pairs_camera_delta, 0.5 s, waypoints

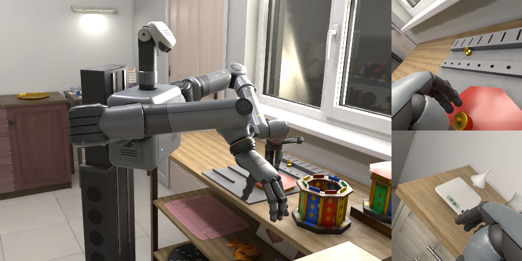R 166 182 994, -2 96 27, 66 21 -72, 96, tips 17 -13 122, 29 106 123, 6 107 125, -18 107 121. L 324 155 1642, -2 96 27, -8 26 -96, 46, tips 17 -15 123, 26 -78 125, 6 -78 124, -13 -40 66. Base. Camera 665, 2 -96 -27

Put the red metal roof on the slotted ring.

R: position x=+0 y=+0 z=+0 | L: position x=+0 y=+8 z=+2 rotation rx=-0.1 ry=+0.0 rz=-0.1 grip=-15 thumb thumb_x=+0 thumb_y=-8 thumb_z=+0 index index_x=+0 index_y=+8 index_z=+0 middle middle_x=+0 middle_y=+8 middle_z=+0 ring ring_x=+0 ring_y=-1 ring_z=-1 | base forward=+0 left=+0 turn_left=+0.0
